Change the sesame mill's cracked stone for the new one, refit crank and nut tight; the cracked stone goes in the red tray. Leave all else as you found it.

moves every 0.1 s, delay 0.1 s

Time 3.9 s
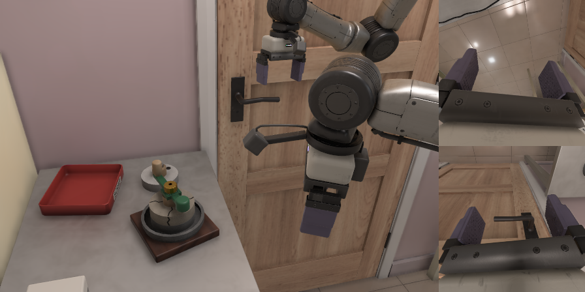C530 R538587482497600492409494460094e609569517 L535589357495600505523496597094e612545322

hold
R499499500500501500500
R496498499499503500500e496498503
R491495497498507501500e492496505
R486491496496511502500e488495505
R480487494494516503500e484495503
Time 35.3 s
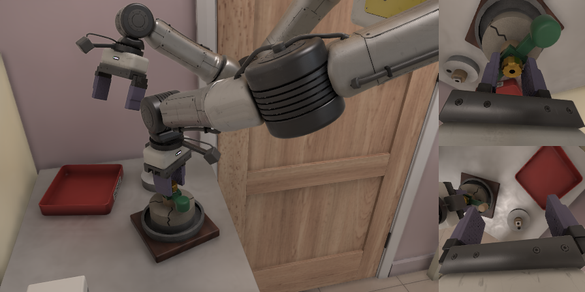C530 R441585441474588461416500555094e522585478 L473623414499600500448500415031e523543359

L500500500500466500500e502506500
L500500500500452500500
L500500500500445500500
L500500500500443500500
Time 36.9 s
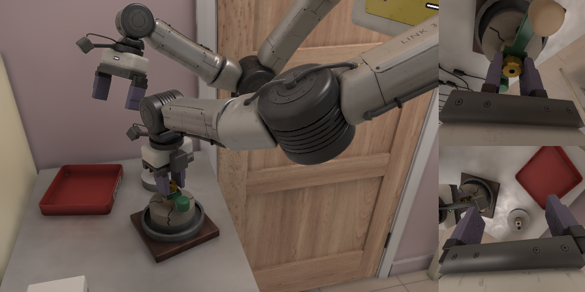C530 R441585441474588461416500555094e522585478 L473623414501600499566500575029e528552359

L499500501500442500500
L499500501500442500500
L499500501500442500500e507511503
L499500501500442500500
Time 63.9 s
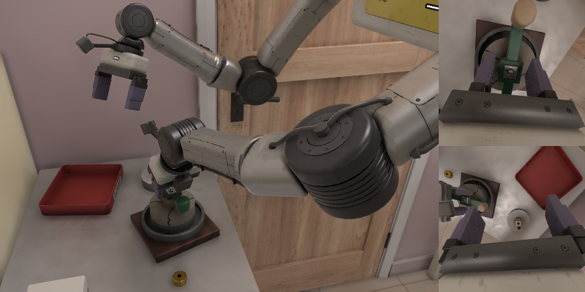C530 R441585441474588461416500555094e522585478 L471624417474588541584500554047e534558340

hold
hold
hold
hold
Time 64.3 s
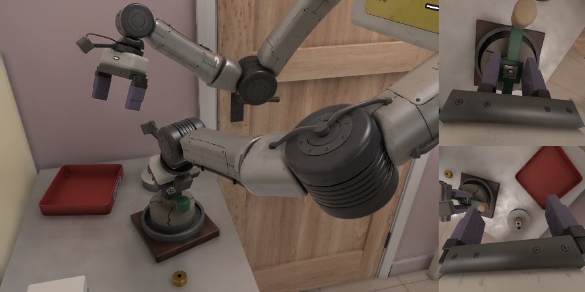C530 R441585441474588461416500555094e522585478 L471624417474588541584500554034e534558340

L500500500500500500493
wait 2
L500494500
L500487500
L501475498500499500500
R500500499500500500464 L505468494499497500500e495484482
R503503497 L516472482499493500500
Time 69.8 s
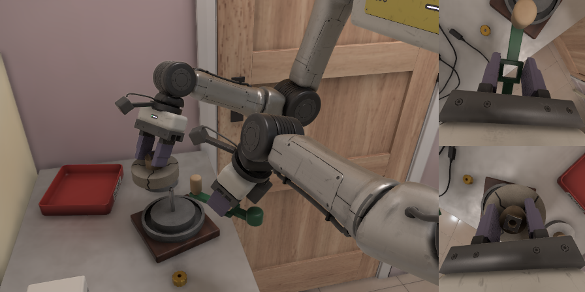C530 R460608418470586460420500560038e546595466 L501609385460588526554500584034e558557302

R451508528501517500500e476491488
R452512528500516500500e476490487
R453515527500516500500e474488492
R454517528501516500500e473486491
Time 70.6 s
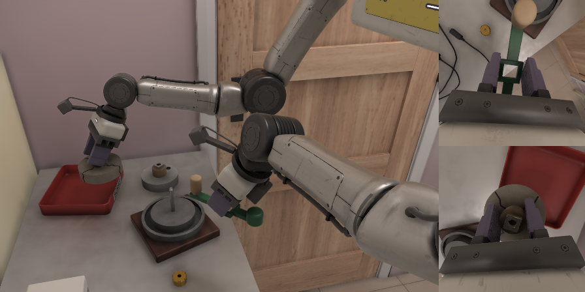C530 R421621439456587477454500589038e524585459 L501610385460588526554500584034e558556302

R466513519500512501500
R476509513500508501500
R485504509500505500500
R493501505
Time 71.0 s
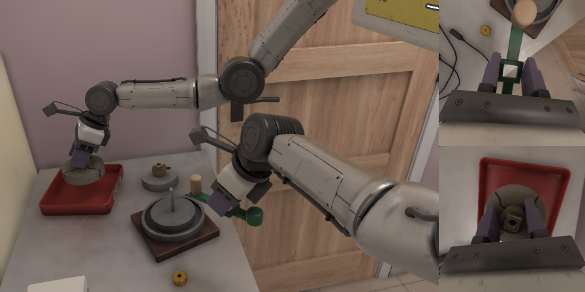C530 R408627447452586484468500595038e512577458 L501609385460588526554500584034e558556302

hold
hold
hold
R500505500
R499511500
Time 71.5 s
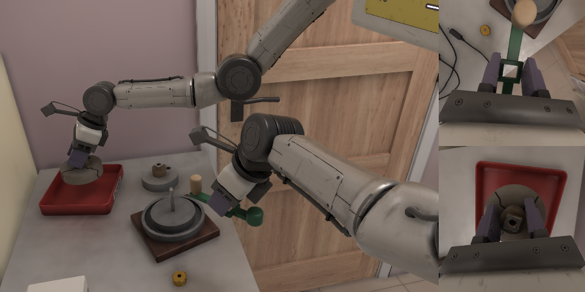C530 R407627447453587484469500595038e510575459 L501610385460588526554500584034e558556302

R499520499
R498524499
R498524499
R498520500
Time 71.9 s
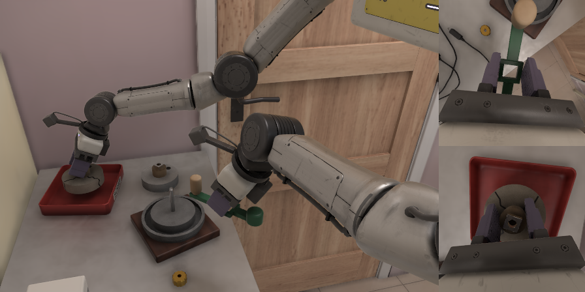C530 R407635447452586484469500595038e508573459 L501610385460588526554500584034e558556302

R499514500
R499510500
hold
R500502500500500500500
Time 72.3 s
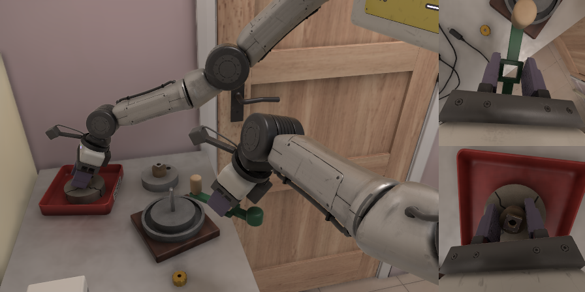C530 R407642447452586484469500595038e503569461 L501610385460588526554500584034e558556302

hold
hold
R500502500500500500512
R500501500500500500516
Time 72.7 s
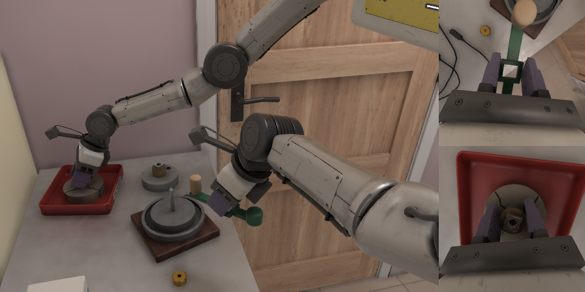C530 R406642447452586484469500595038e503569461 L501610385460588526554500584034e558556302

R500500500
hold
hold
hold
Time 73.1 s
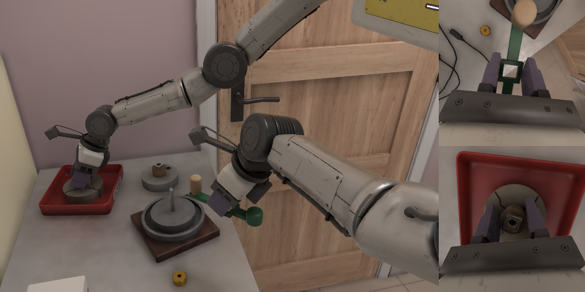C530 R406642447452586484469500595044e503569461 L501610385460588526554500584034e558557302

hold
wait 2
R499495500500500500506
R500488500
R500476500
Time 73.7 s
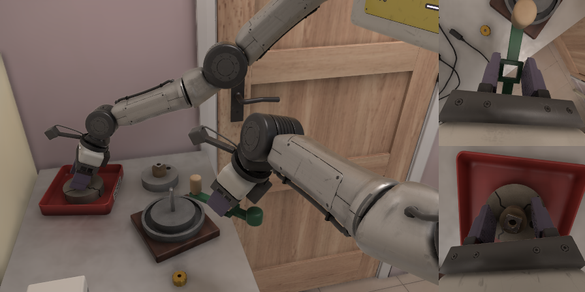C530 R406642447452586484469500595054e503569460 L501610385460588526554500584034e558556302

R503468501
R514466503500501500500
R529472507500502500500e539526479
R542488512500503500500e546527474
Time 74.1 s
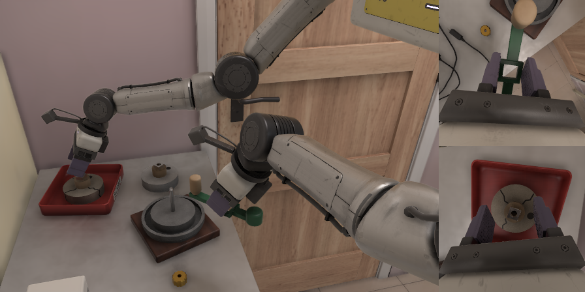C530 R408630447452586485469500595060e511576458 L500609385460588526554500584034e558556302

R548500514500504500500
R550506516500504499500
R550506515500504499500
R549506515500504500500
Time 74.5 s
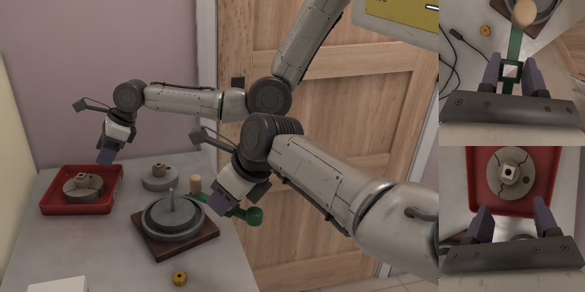C530 R427627453451586487474500597060e530587450 L501610385460588526554500584034e558557302

R548506514500504500500e547515499
R545506513500504500500e544514506
R539505512500503500500e539510506
R528504508500502500500e528507506
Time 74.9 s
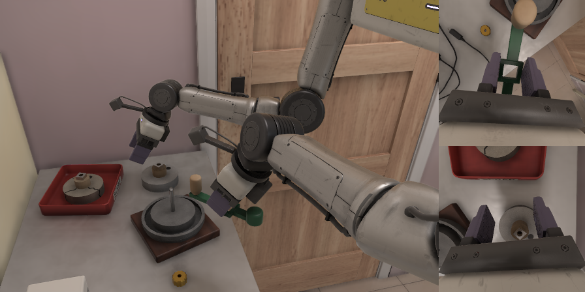C530 R446629459451586490480500598060e550593450 L501609385460588526554500584034e558556302

R517502505e517504507
Re508503506
R502500501
hold
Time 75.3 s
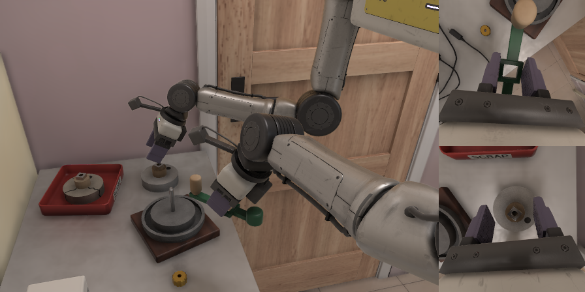C530 R455630462450586491481500598060e558595453 L501610385460588526554500584034e558556302

hold
R499504500500500500492
R499509500
R499516500
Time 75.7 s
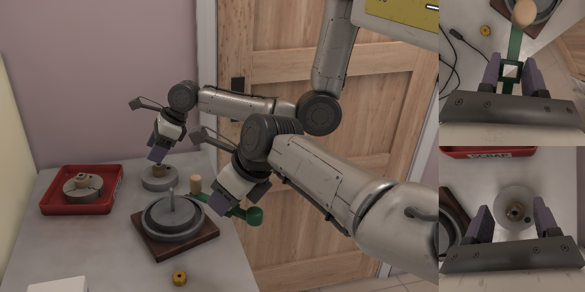C530 R454631462450586491481500598060e558596453 L501609385460588526554500584034e558557302

R500521500
R500523500
R500521500
R500516500
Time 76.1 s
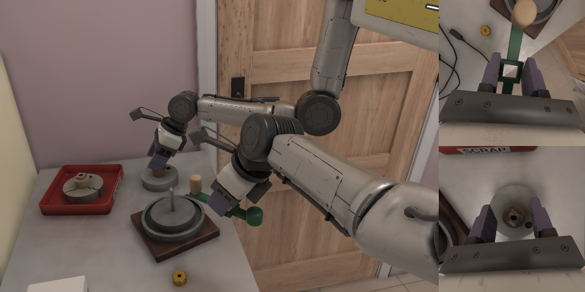C530 R454639461450586491481500598052e558596453 L501609385460588526554500584034e558557302

R500511500
R500506500
hold
hold
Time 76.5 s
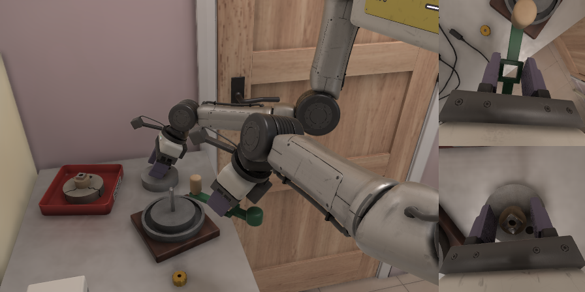C530 R454644462450586491481500598052e558596454 L501609385460588526554500584034e558557302

R500500500500501500476
Re500500503
R500500499500500500500
hold
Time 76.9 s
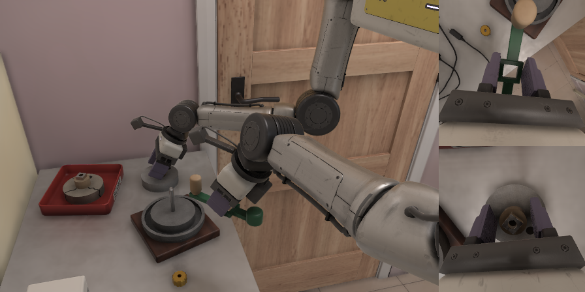C530 R454644461450586491482500598052e558596454 L501609385460588526554500584034e558556302

hold
hold
hold
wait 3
R500493500
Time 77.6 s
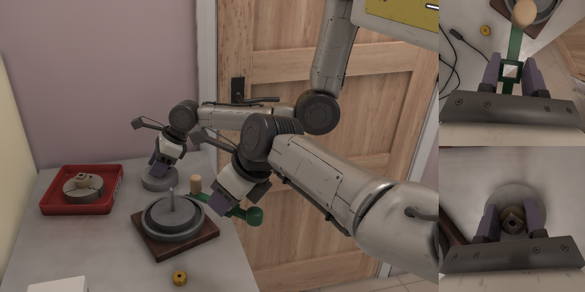C530 R454644461450586491482500598037e558596455 L501610385460588526554500584034e558556302

R500485499500499500500
R500472495500496500500
R502461490500491499500
R504454483500486499500e501501502
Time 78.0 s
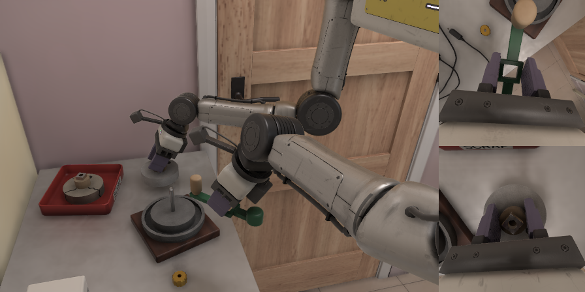C530 R455637460451587489478500598037e558596454 L501610385460588526554500584034e558556302

R506452478501483500500e499501504
R507456475500481500500
R508461472500480500500
R508468470500480500500
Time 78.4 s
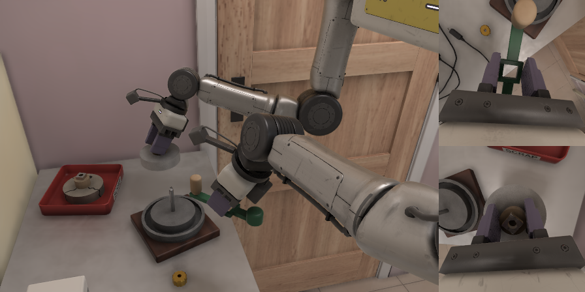C530 R458619451456587478455500590037e558596454 L501609385460588526554500584034e558556302

R509474468500480500500
R511481466500480500500e496500501
R512486464500480500500
R512492463501480500500
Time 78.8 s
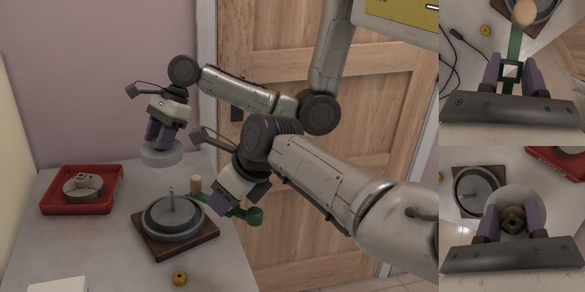C530 R462610438464587467432500574037e557596454 L501610385460588526554500584034e558557302

R512494461500480500500
R513497461499480500500
R513498462499480500500
R512500465499482500500e497499498
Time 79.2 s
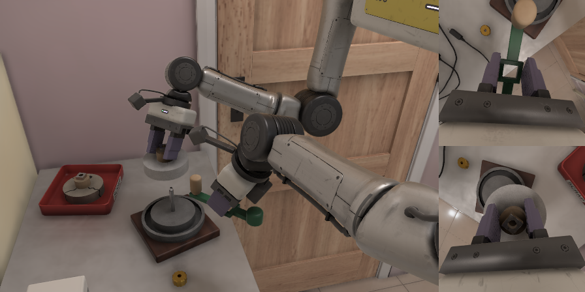C530 R468609422475587458414500552037e556595452 L501609385460588526554500584034e558557302

R510501469498485501500
R506506481499490501500
R503509492
R500507500
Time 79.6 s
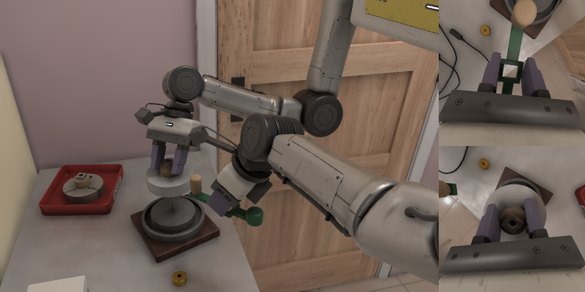C530 R472611411483587453406500534037e556595451 L501610385460588526554500584034e558557302

hold
hold
hold
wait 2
R499500499
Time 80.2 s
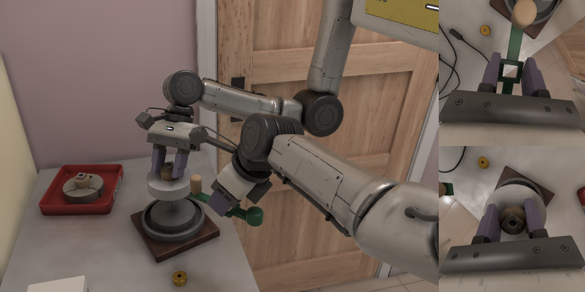C530 R472612411483587453406500535037e556595451 L501610385460588526554500584034e558557302

R499502499
R499503499
R500504500500500499500
R500504501
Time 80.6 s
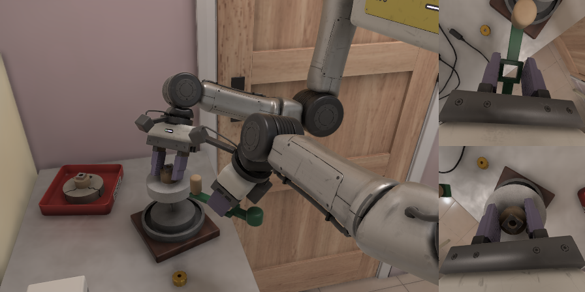C530 R472614411483587453406500535037e556595451 L501610385460588526554500584034e558557302

R500504501
R499503500
R499503500
hold
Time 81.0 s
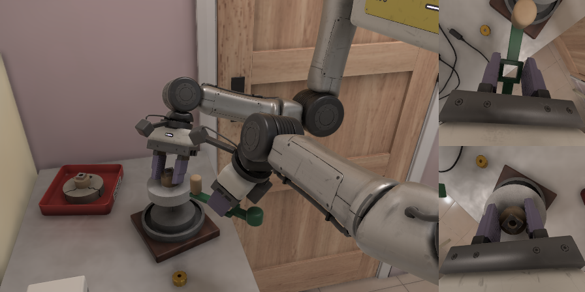C530 R472616411483587453406500535037e557595452 L501610385460588526554500584034e558557302

R500500501
hold
hold
R500503500
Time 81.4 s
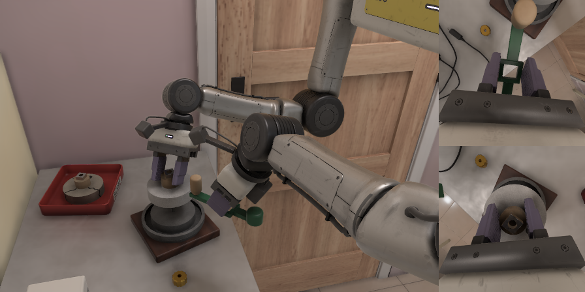C530 R472617411483587453406500535037e557595452 L501610385460588526554500584034e558557302

R500508500
R500513500
R499514500
R500515501
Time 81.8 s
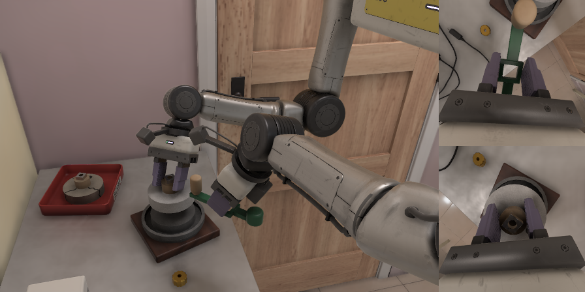C530 R472621411483587453406501535037e557595452 L501610385460588526554500584034e558557302

R500513501
R500512500
R499510500
R500508500
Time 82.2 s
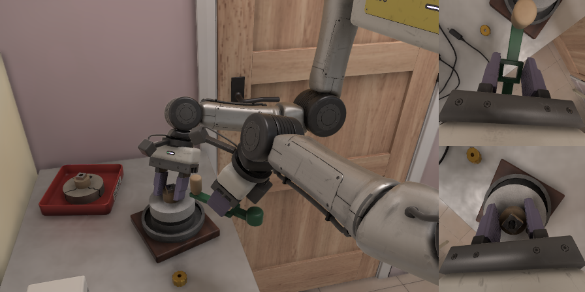C530 R472628411483587453406501535037e558596453 L501610385460588526554500584034e558557302

R500506501
hold
hold
hold
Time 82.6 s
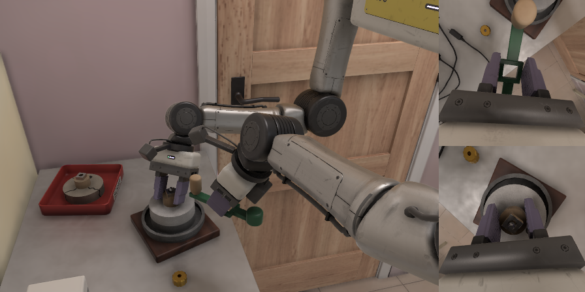C530 R471630411482586453406500535037e559596453 L501610385460588526554500584034e558557302

R500501500500500499513
R500500500500500499517
hold
hold
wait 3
